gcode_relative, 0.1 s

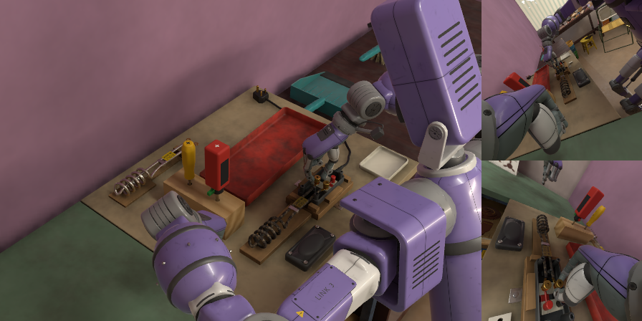R 433 -50 903, -1 0 -100, 40 92 -1, 7, tips 15 32 123, 15 63 124, 7 45 63, -10 43 56. L 329 359 982, 0 0 -100, -36 93 0, 0, tips 21 -44 80, 17 -46 124, 6 -44 75, -10 -40 66. Base. Camera -335 856 1926, 58 -50 -64, -64 -77 2

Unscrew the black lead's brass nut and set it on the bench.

T1 G91 G1 X-0.4 Y0.8 Z0.0 A0.5 B-0.4 C-2.2 S5.5
